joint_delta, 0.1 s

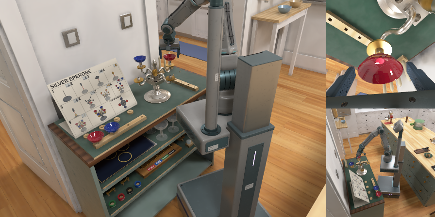R joints 14 14 37 119 -38 37 70, 523 106 240, 37 -11 -92, 35 94 3, 94. Torso joints 548. Base. Camera -857 610 839, 79 -25 -55, -34 -94 -7

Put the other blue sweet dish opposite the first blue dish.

R506492505494515509485500
